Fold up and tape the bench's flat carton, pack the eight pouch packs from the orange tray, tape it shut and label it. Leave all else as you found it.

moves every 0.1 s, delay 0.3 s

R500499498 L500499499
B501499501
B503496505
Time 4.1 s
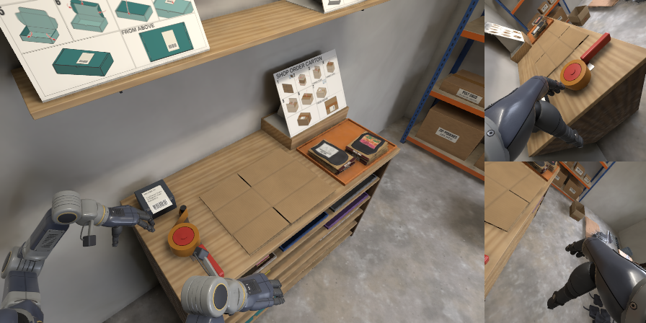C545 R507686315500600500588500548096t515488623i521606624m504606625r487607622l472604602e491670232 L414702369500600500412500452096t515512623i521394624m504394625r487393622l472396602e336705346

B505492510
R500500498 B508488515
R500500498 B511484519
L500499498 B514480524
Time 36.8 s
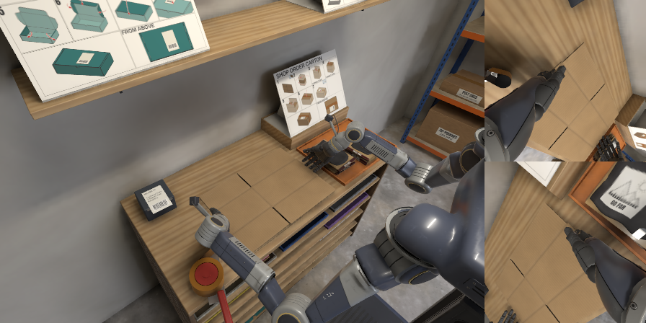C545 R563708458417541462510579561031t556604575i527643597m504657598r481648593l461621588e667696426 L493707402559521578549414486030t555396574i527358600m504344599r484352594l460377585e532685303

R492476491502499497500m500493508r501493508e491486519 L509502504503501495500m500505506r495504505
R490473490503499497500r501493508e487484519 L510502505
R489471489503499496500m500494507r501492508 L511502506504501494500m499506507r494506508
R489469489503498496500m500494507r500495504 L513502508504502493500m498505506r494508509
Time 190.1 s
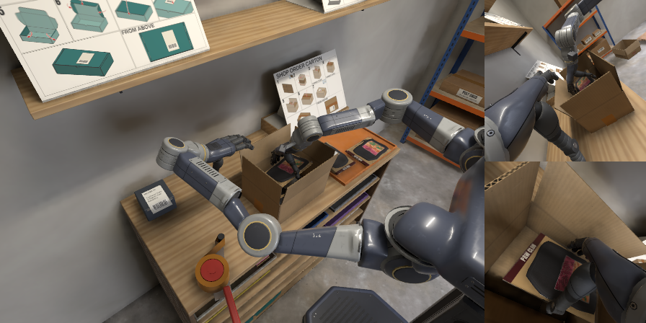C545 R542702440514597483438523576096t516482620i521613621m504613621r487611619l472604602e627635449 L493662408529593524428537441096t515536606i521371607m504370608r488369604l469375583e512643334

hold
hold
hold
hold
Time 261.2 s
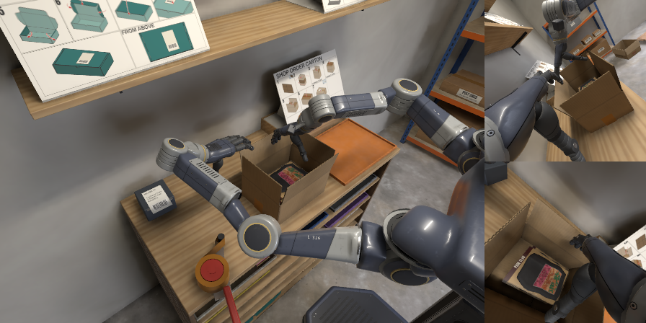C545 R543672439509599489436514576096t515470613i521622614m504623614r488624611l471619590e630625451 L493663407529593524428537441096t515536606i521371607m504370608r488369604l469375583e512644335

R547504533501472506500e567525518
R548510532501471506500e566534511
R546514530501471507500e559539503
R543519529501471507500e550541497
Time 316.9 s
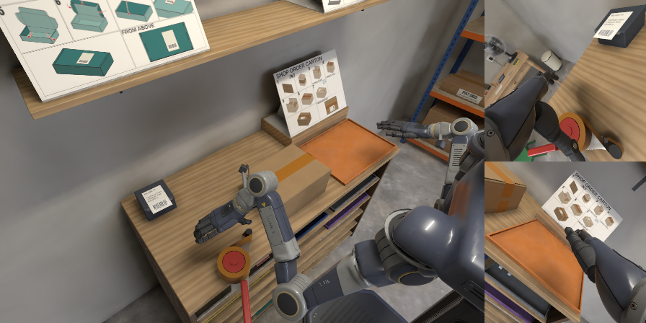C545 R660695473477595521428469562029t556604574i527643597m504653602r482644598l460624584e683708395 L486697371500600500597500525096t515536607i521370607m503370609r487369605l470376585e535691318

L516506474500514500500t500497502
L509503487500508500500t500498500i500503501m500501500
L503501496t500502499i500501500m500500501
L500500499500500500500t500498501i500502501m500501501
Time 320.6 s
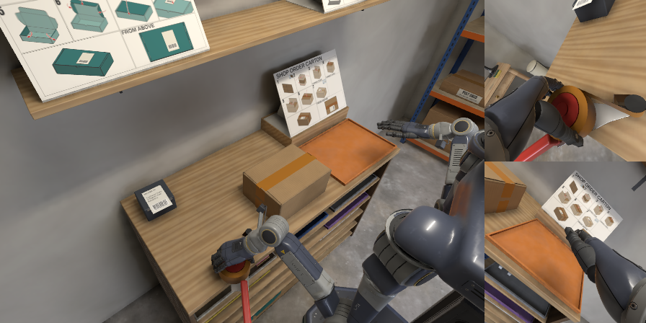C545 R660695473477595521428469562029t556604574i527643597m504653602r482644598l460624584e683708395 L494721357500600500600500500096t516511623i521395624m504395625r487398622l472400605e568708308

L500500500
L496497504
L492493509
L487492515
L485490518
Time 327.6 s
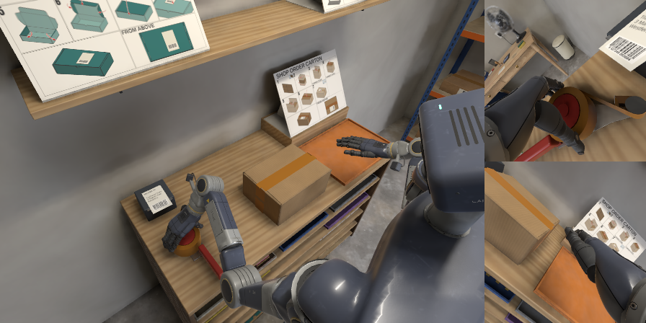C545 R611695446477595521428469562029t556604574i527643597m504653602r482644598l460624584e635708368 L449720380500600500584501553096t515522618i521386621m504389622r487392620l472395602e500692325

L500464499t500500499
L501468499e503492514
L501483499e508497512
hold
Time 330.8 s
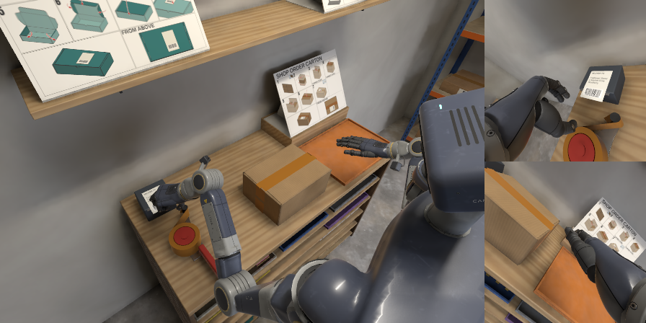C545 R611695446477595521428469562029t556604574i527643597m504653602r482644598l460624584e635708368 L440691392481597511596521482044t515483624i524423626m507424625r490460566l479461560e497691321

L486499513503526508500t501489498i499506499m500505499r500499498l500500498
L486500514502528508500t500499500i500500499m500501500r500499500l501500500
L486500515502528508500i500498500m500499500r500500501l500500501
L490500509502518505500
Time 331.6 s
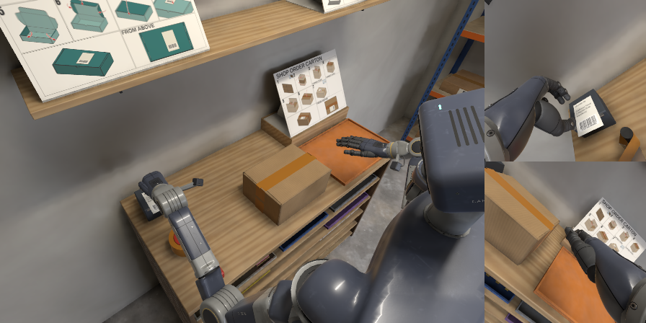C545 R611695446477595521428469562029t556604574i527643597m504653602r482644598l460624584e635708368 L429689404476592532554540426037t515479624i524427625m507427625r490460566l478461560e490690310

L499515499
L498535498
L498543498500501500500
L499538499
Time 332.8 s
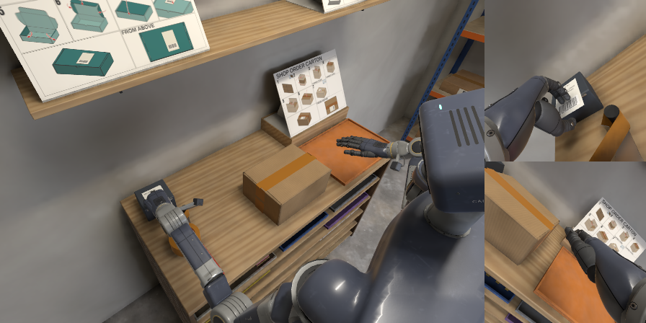C545 R611695446477595521428469562029t556604574i527643597m504653602r482644598l460624584e635708368 L426713406476591533553540425037t515479624i524427625m507427625r490460566l478461560e496696307

L496499505
hold
hold
L502499498t500497500i500503500m500502500
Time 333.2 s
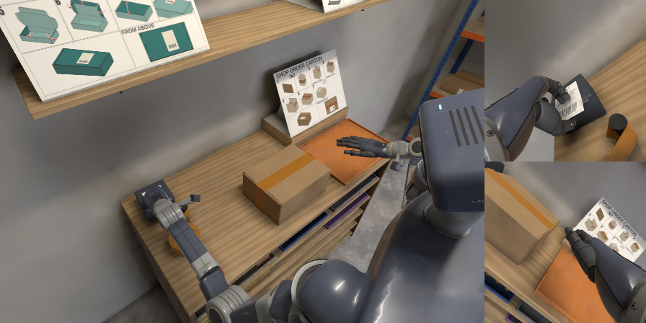C545 R611695446477595521428469562029t556604574i527643597m504653602r482644598l460624584e635708368 L423713410476591533553540425037t515479624i524427625m507427625r490460566l478461560e493692311

L502499497t500495500i500505500m500504500
L502498497t500495500i500505500m500504500
L502497497t500496500i500505500m500504500
L502497496t500496500i500505500m500504500
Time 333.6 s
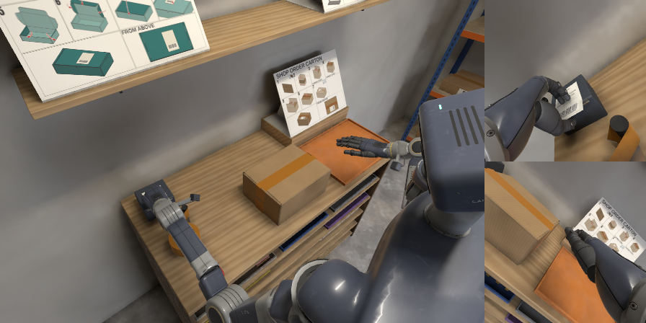C545 R611695446477595521428469562029t556604574i527643597m504653602r482644598l460624584e635708368 L424713410476591533553541425034t515477624i524429625m507428625r490460566l478461560e493693311

L502498496t500496500i500505500m500504500
L502498497t500496500i500505500m500504500e498499497
L502498497t500496500i500505500m500504500
L502497497t500496500i500506500m500504500
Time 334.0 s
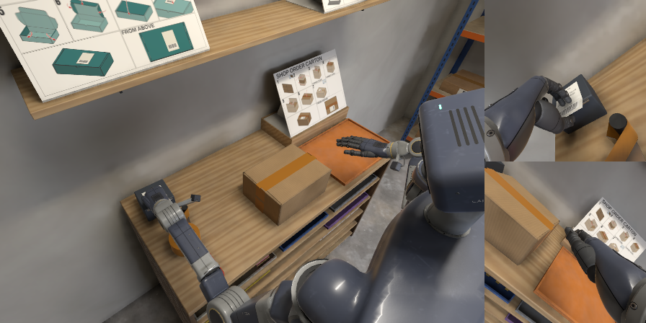C545 R611695446477595521428469562029t556604574i527643597m504653602r482644598l460624584e635708368 L424712409476591533553541425022t515472624i524436626m507434625r490460566l478461560e493693310

L503498497t500496500i500506500m500504500
L502498497t500496500i500506500m500505500
L502498496t500495500i500501499m500505500
Lt499500500m500505500
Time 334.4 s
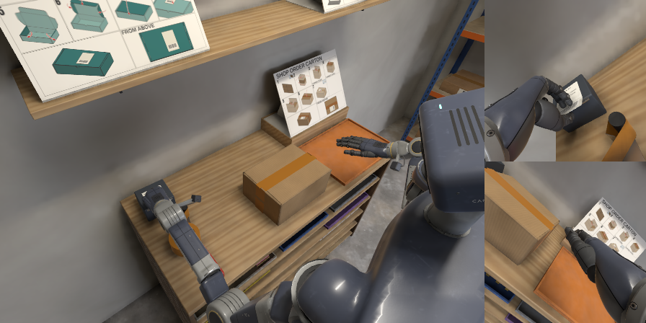C545 R611695446477595521428469562029t556604574i527643597m504653602r482644598l460624584e635708368 L425711408476591533553541425011t515466624i524442626m507439625r490460566l478461560e493694309

L502499497t500499500i499505499m500501500
L502499497t500495498i499507499m499503498r500500499l501500499
L502499497t501492497r500500497l501500497
L503499496i498507498
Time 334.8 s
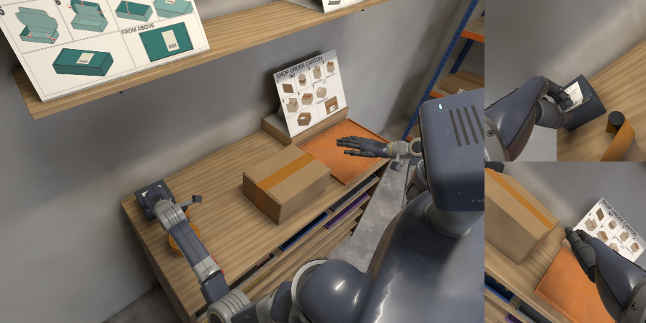C545 R611695446477595521428469562029t556604574i527643597m504653602r482644598l460624584e635708368 L426711407476591533553541425008t515465625i524443626m507442626r490460566l478461560e494694308

L504498495t500496499m500503499r500500497l501500497
L506496492i498509497r500500497
L507493490l500499498
L507492490t500494499m500503499r500499498l500499498
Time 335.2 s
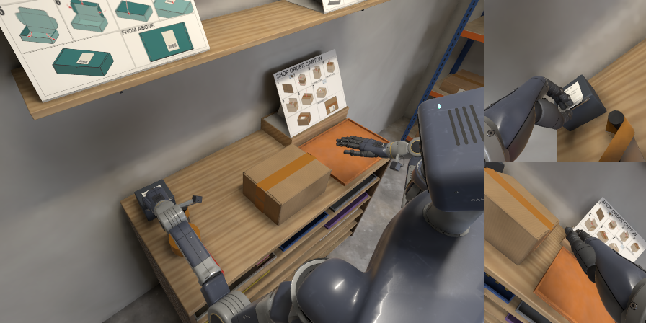C545 R611695446477595521428469562029t556604574i527643597m504653602r482644598l460624584e635708368 L426710406476591533553541426003t516461623i524443627m506442625r490460564l479461557e494695307

L507489489t501493498r500499498l500499498
L507484490t501492497i499504498m500504498r500499497l500499498
L506479491t501492497i499505498l500499498
L504469494r500499498l500499498
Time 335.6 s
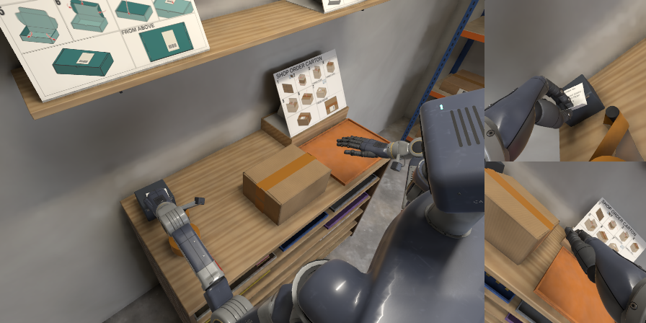C545 R611695445477595521428469562029t556604574i527643597m504653602r482644598l460624584e635708368 L429708402476591533553541426000t515460624i523449625m506445624r490459561l479460555e496696305

L502460496r500499498
L502456498l500499499
L502456498r500499499
L502456498
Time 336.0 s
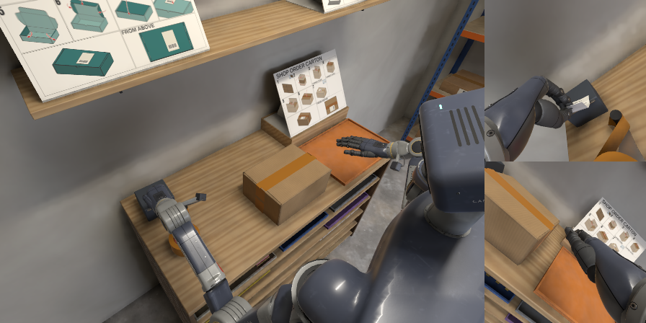C545 R611695446477595521428469562029t556604574i527643597m504653602r482644598l460624584e635708368 L431697399476591533553541426000t515459623i524449625m506446624r490458558l478459552e496696304

L501459498e481481507
L501474499
hold
hold
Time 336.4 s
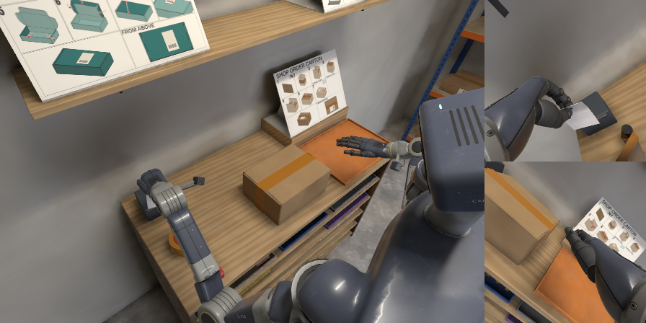C545 R611695446477595521428469562029t556604574i527643597m504653602r482644598l460624584e635708368 L431678399476591533553541426000t515459623i524449625m506446624r490457556l478458551e489690308

hold
L521495508501508500500
L541491518502516500500
L549490522501519500500
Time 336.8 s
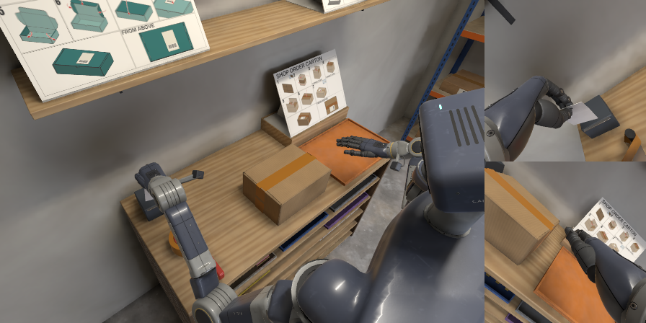C545 R611695446477595521428469562029t556604574i527643597m504653602r482644598l460624584e635708368 L432674399476591533553541425000t515459623i524449625m506446624r490457556l478458551e485687309

L549491521501519500500
L549490521502519499500
L548491522502520499500
L548491522501520500500
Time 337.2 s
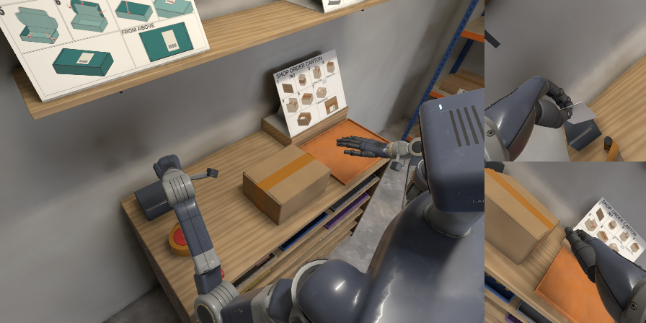C545 R611695446477595521428469562029t556604574i527643597m504653602r482644598l460624584e635708368 L451670408486591540532542415000t515459623i524449625m506446624r490457556l478458551e486687312

L548492521501519500500e498492513
L548493522502519499500
L548496522502519499500t501493498i499504499m499504498r499499499
L549498522502519499500
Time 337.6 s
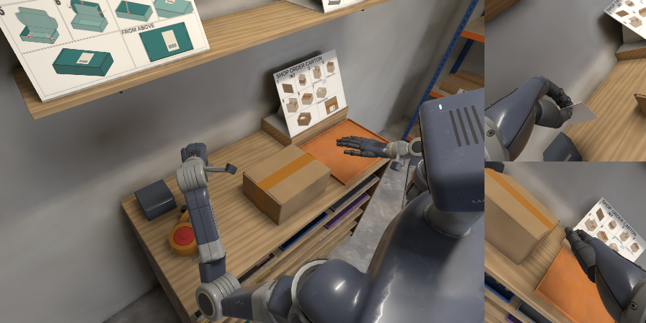C545 R611695446477595521428469562029t556604574i527643597m504653602r482644598l460624584e635708368 L470667417497590543509543410000t515459623i524449625m506446624r490457556l478458551e487685316

L549499522502520499500
L548499522502520500500
L548499522502519500500
L548500522502519499500
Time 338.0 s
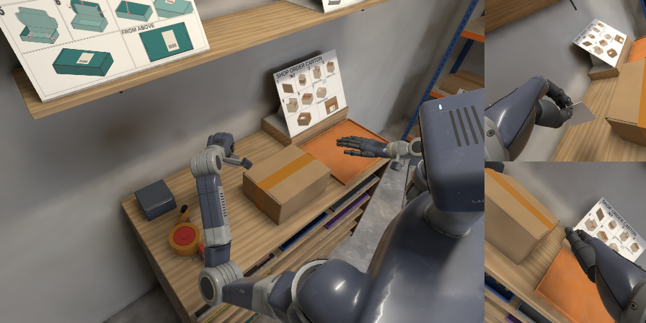C545 R611695446477595521428469562029t556604574i527643597m504653602r482644598l460624584e635708368 L492665427511589544484545412000t515460623i524449625m506446624r490457556l478458551e488682323

L548500522502519499500
L548499522502519500500
L549499522502519500500
L549499523502519499500e519477530
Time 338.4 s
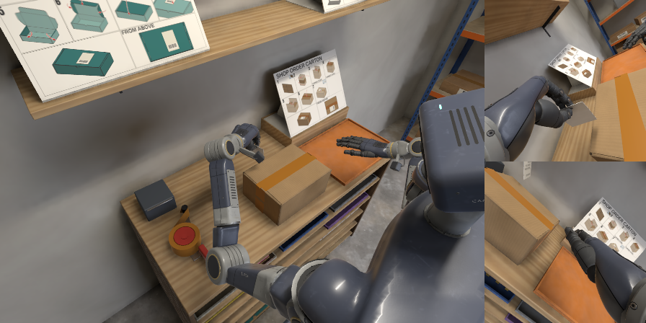C545 R611695446477595521428469562029t556604574i527643597m504653602r482644598l460624584e635708368 L516665439525588540456548424000t515460624i524449625m506446624r490457556l478458551e493676336

L546501521502518499500
L532508514501513500500
L517516506501507500500i499505498
L505520501
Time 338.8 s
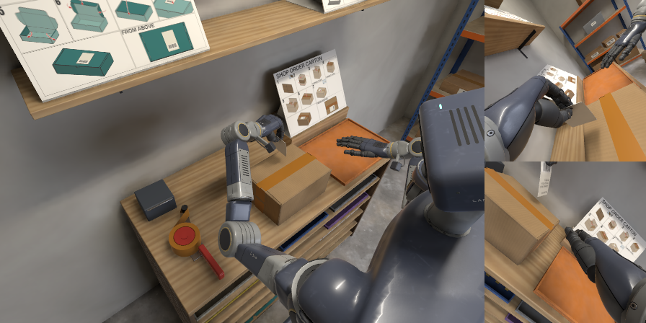C545 R611695446477595521428469562029t556604574i527643597m504653602r482644598l460624584e635708368 L538666450537587533437550441000t515460624i524449625m506446624r490457556l478458551e501667350

L499522498
L496520496
L495516494
L491514491t501491497m500502500
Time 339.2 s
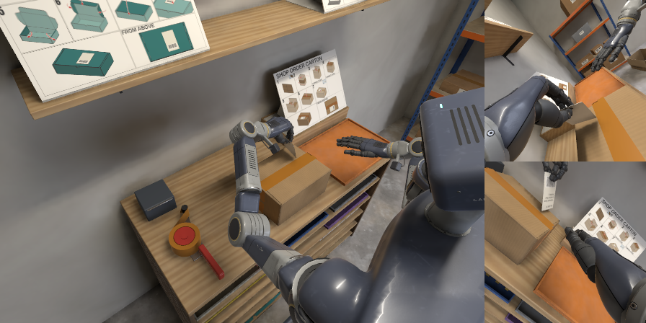C545 R611695446477595521428469562029t556604574i527643597m504653602r482644598l460624584e635708368 L542673452539587532433550445000t515460624i524450625m506446624r490457556l478458551e505667352

L487514489
L486516487i498505498m500503499
L486517487m500504498
L488518488
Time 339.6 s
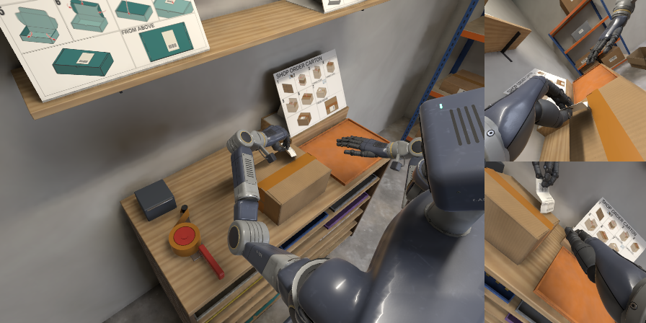C545 R611695446477595521428469562029t556604574i527643597m504653602r482644598l460624584e635708368 L538681449538587532433550445000t515460624i524450625m506446624r490457556l478458551e504673347

L489518490
L492518492
L495515495
L498509497
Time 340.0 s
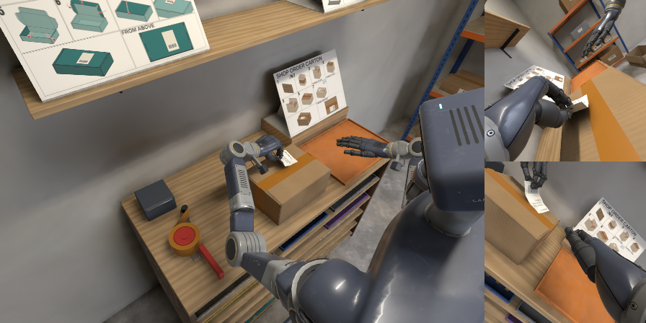C545 R611695446477595521428469562029t556604574i527643597m504653602r482644598l460624584e635708368 L533689444539587532433550445000t515460624i524450625m506447624r490457556l478458551e503678343

L499503498
hold
hold
Lt502493498i499504499m500503499
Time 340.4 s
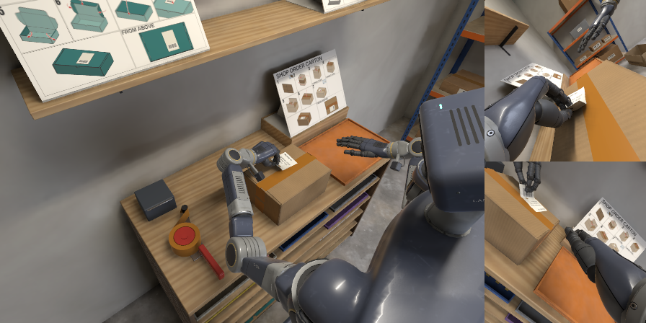C545 R611695446477595521428469562029t556604574i527643597m504653602r482644598l460624584e635708368 L531693443539586532433550445000t514460624i524449625m506447624r490457556l478458551e503680341

L502499498t501498500i500501500m500501500
Lt500501500i500499500m500499500
L501499498t500502500i500498500m500498500
L501498498t500503500i500496500m500496500
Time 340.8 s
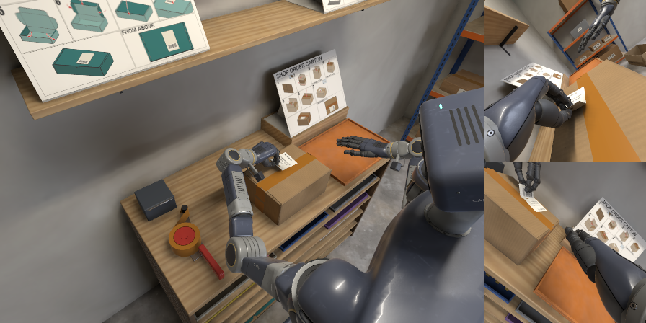C545 R611695446477595521428469562029t556604574i527643597m504653602r482644598l460624584e635708368 L531693443539587532433550445000t514460624i524449626m506447624r490457556l478458551e503680341

Lt501504500i500495500m500495500
L500497499t502514500i500484500m500487500r500502503l501502503
L499497499t502521500i500483500m500485501r500501503l500501503
L500497499t502521499i500486500r500502506l501502505
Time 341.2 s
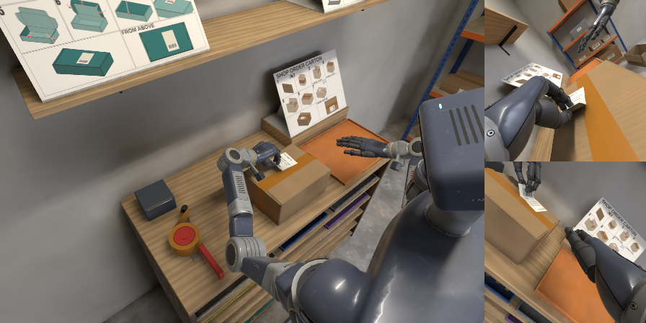C545 R611695446477595521428469562029t556604574i527643597m504653602r482644598l460624584e635708368 L532693443539587532433550445004t514463624i524445625m506443624r490457556l478458551e503680341

L500497498t501515499i500494500l500501503
L500497498r500500502l500500503
L498498497t500504500m500499500r500500502l500500502
L492498493t500501500e493499497
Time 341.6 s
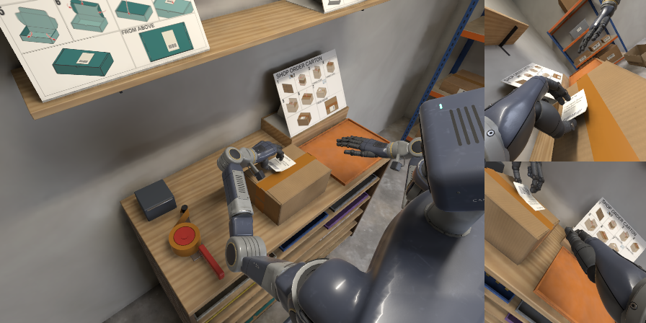C545 R611695446477595521428469562029t556604574i527643597m504653602r482644598l460624584e635708368 L532692443539587532433550445041t516484623i524428625m506429625r490459561l478460556e503680341

L487498488t500499501r500500502l501500501
L484498486t499494501r500500502l501500501
L485499486t499492501
L488497489
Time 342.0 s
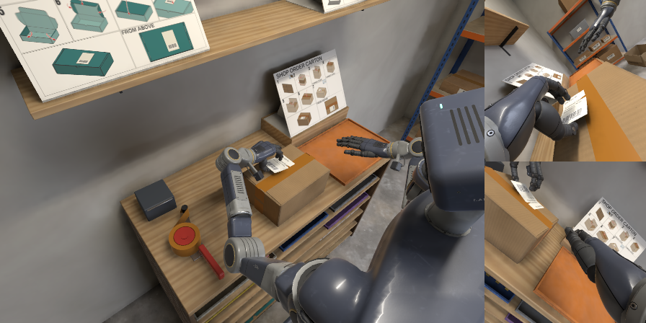C545 R611695446477595521428469562029t556604574i527643597m504653602r482644598l460624584e635708368 L529692441538587532433550445045t516488623i524428625m506427625r490459564l478460558e501680339

L492495492t500496500r500501501l500501501
L496495495
hold
hold
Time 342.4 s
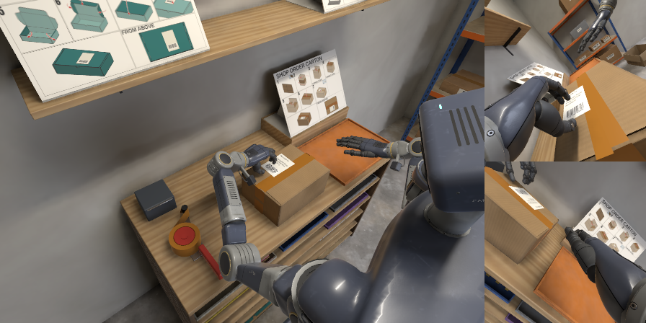C545 R611695446477595521428469562029t556604574i527643597m504653602r482644598l460624584e635708368 L524691437538587532433550445038t515480624i524428625m506427625r490459565l479460559e499682337

hold
hold
L500499498
L499499498
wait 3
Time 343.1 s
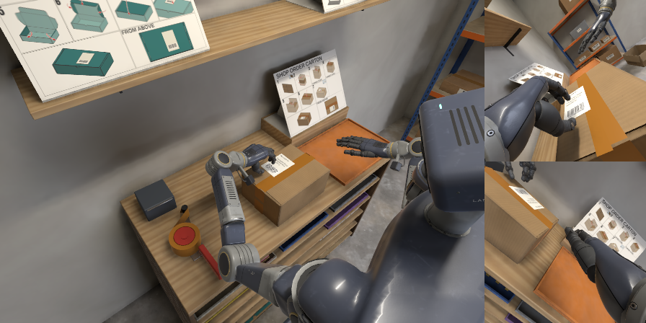C545 R611695446477595521428469562029t556604574i527643597m504653602r482644598l460624584e635708368 L523690436538587532433550445037t515479624i524428625m506427625r490460566l478461560e498681336

L517498512t500492500i500505500m500504500
L535496525t500490500
L543496530t500496500i500505500m500504500
L540497529500499500500t500497500i500505500m500504500
L532502523t500498500i500504500m500504500
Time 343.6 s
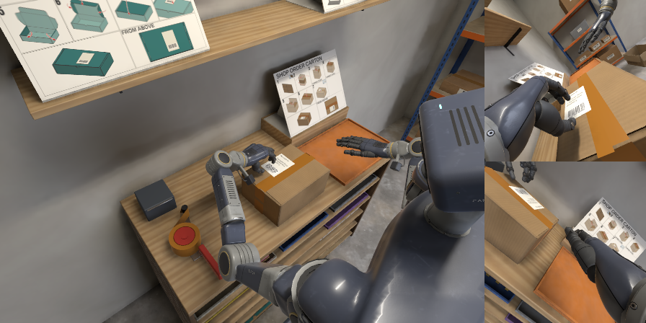C545 R611695446477595521428469562029t556604574i527643597m504653602r482644598l460624584e635708368 L525690438539587532433550445034t515477624i524429625m506428625r490460566l478461560e499681338

L523507516t499500500i500501500m500502500
L513511509t500493498i499504499m500503499r500500499l501500499
L505513503t500499500i500501500m500502500r500499500l501500500
L495509495t501495499i500503499m500502499r500500499l500500499
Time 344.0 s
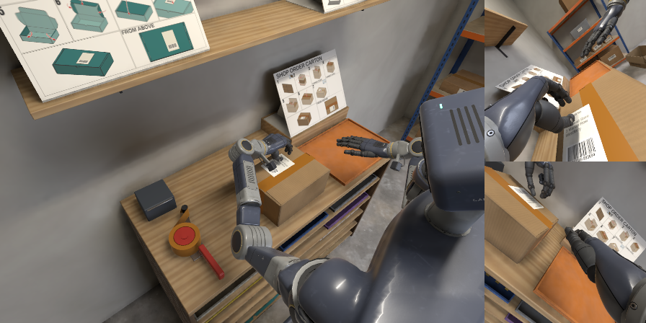C545 R612695446477595521428469562029t556604574i527643597m504653602r482644598l460624584e635708368 L543690452539587531433550444020t515470624i524436625m506435625r490460566l478461560e509674349

L486503487t501489497i499506498m500505498r500500497l500500498e489507490
L481500483t500503501i500499500m500500501r500500501l500499500
L481499483l500500501
L481499484r500500502
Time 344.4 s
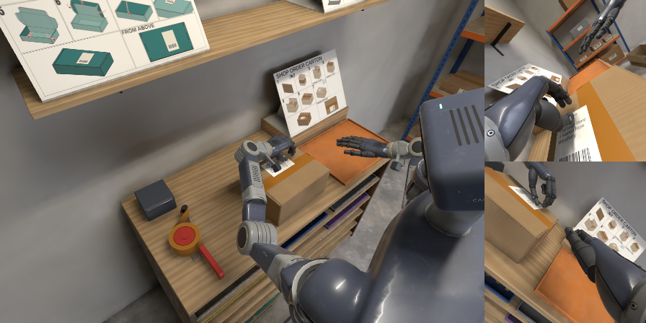C545 R611695446477595521428469562029t556604574i527643597m504653602r482644598l460624584e635708368 L544694452539587532434550444013t515465623i524439625m506437624r490460565l479461559e509676348

L482499484
L482500484t499504501
L481498485t499505501
L483486486
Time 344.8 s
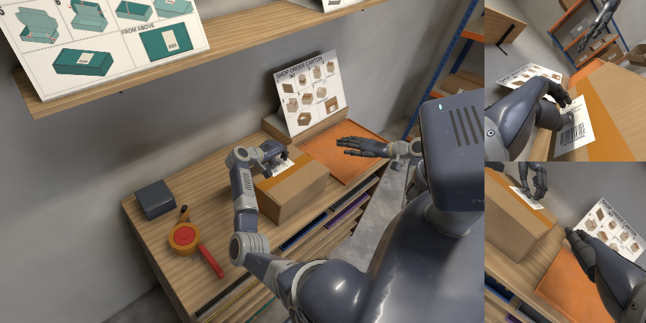C545 R611695446477595521428469562029t556604574i527643597m504653602r482644598l460624584e635708368 L536694446538587532434550444015t515467624i524437625m506437625r490460566l478461559e504680342

L484473486t500504501
L478467482t501500500
L471469476
L467470473t500498500e480493488
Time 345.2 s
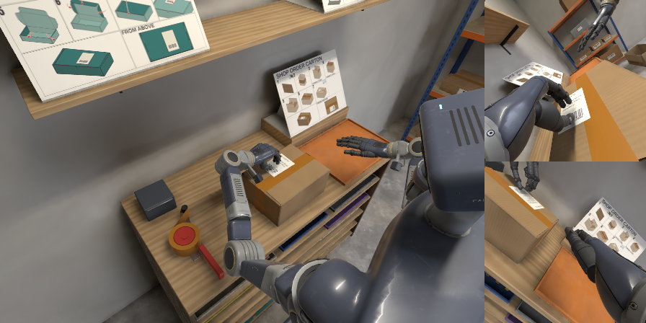C545 R611695446477595521428469562029t556604574i527643597m504653602r482644598l460624584e635708368 L529692440539587532434550444018t515470625i524437625m506437625r490460566l478461559e501681339

L466471472t500499500e479491488
L466471472
L469474474
L481483484
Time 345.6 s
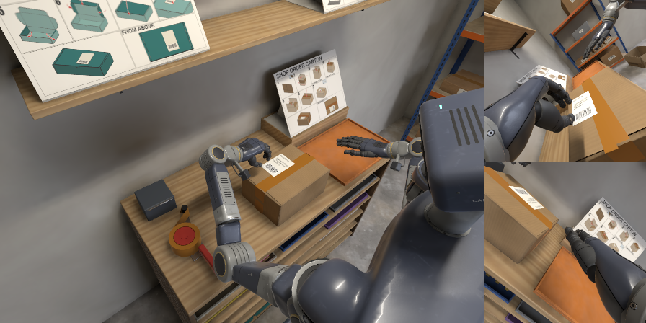C545 R611695446477595521428469562029t556604574i527643597m504653602r482644598l460624584e635708368 L517679431538587532434550444019t515470625i524437625m506437626r490460566l478461559e494679335

hold
hold
hold
hold
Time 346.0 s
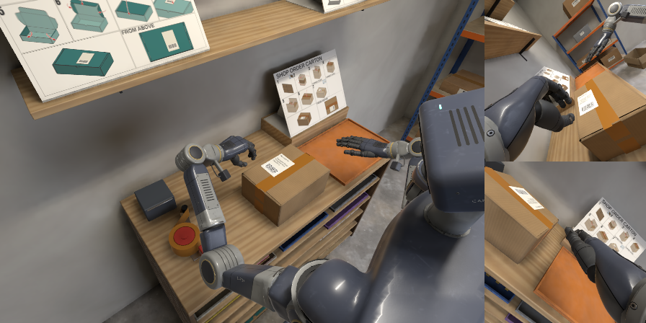C545 R611695446477595521428469562029t556604574i527643597m504653602r482644598l460624584e635708368 L505669421538586532434550444018t515470625i524437625m506437626r490460566l478461559e488676331

L500499498
hold
L500499498
hold
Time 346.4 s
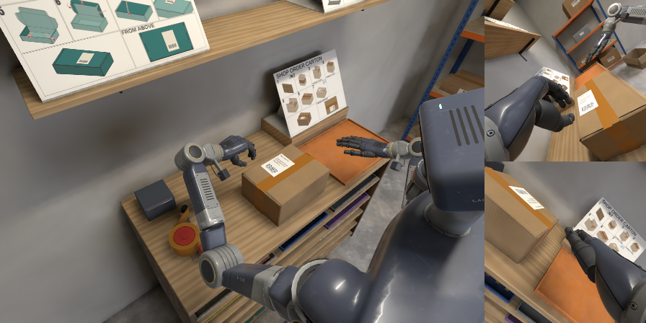C545 R611695446477595521428469562029t556604574i527643597m504653602r482644598l460624584e635708368 L505668422539587532434550444018t515470625i524437625m506437626r490460566l478461559e488676331

hold
Lt500501500i500498501
Lt499510501i500487503m500493501r500501505l501500501
Lt499525502i499476503m500480503r499499524l501502514
Lt500535500i498466499m499469502r498473549l499490538
Lt501531497i497474497m498469499r498440547l493458546
Li498483496m498479497r499442527l492438526
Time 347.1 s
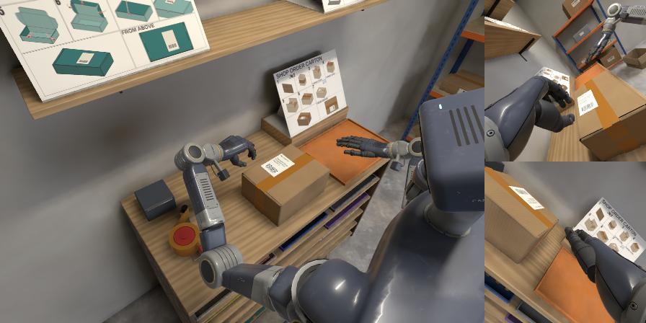C545 R611695446477595521428469562029t556604574i527643597m504653602r482644598l460624584e635708368 L505668421539587532434550444024t515473625i524433627m506435626r490461568l479461560e488676331

Lm499488498r500467506l495451504
Li500497499m500495499r500486498l499475493
Lr500492498l500490495
Ll500495497
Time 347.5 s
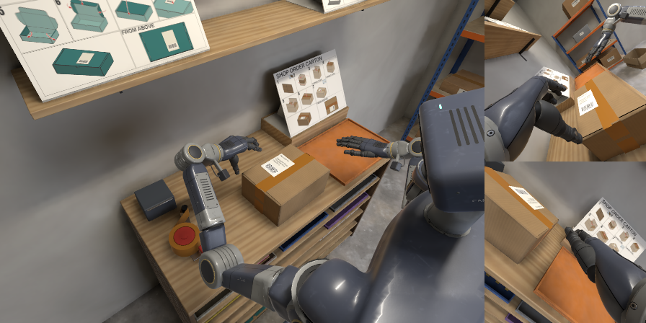C545 R611695446477595521428469562029t556604574i527643597m504653602r482644598l460624584e635708368 L505668421539587532434550444096t515509624i521397625m504399627r488409623l473422610e488676331

hold
hold
hold
hold
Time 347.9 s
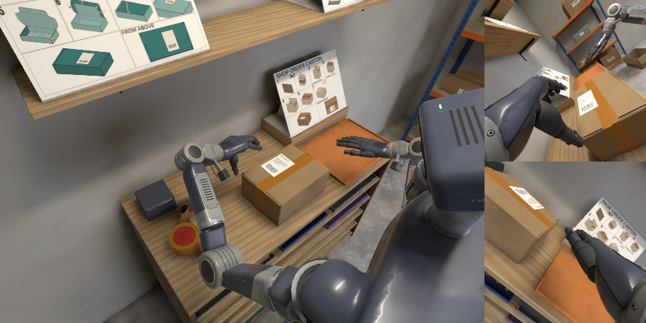C545 R611695446477595521428469562029t556604574i527643597m504653602r482644598l460624584e635708368 L505668421539587532434550444096t515512623i521394624m504394626r488394622l472397603e488676331

hold
hold
hold
hold
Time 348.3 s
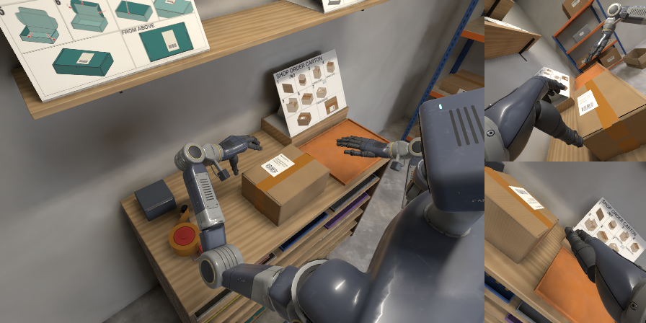C545 R611695446477595521428469562029t556604574i527643597m504653602r482644598l460624584e635708368 L505668421539587532434550444096t515512623i521394624m504394626r488394622l472398604e488676331

hold
hold
